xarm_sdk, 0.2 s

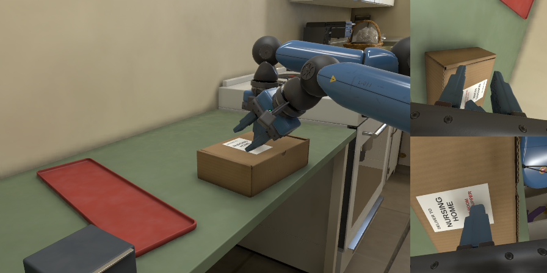R 495 66 887, 4 6 -100, -99 -10 -4, 0. L 428 188 933, 74 8 -67, 66 7 75, 40. Base. Camera -91 750 1172, 73 -62 -30, -65 -76 -2
right.set_servo_cartesian([495.1, 65.6, 887.4, -177.6, 2.9, -84.0])
right.set_gripper_position(0)
left.set_servo_cartesian([427.8, 188.1, 933.2, 131.8, -0.1, 95.8])
left.set_gripper_position(363)
base.move(0.0, 0.0, 0.0)

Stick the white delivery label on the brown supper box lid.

right.set_servo_cartesian([489.4, 34.1, 909.1, -175.8, 3.8, -83.9])
right.set_gripper_position(362)
left.set_servo_cartesian([427.0, 187.8, 933.7, 131.8, -0.1, 95.9])
base.move(0.2, 0.1, 0.0)
